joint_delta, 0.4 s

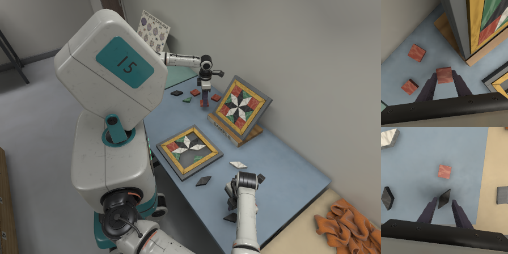R joints 93 49 -99 113 -91 83 52, 418 -204 47, 0 0 -100, 21 -98 0, 48. L joints 102 63 -109 78 97 -82 0, 503 460 64, 1 1 -100, -23 -97 -1, 48. Torso joints 361. Camera 178 -481 927, 16 65 -74, 96 -26 -2

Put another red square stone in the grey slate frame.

R500500500499500500500500 L519577520756467475515494
